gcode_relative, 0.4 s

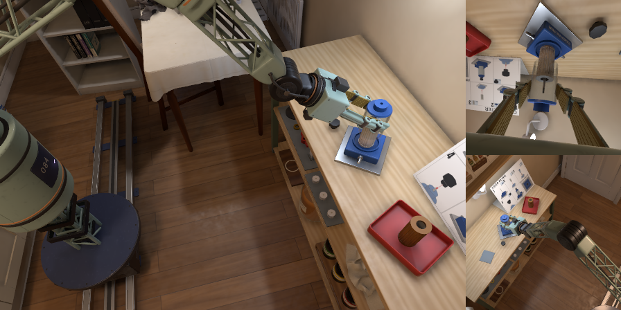R 1208 -181 178, 83 -12 -55, 15 99 1, 70. Camera 728 -718 887, 4 59 -81, 97 -21 -11

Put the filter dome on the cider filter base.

G91 G1 X-0.2 Y0.3 Z-29.9 A0.0 B0.0 C0.0 S60.1
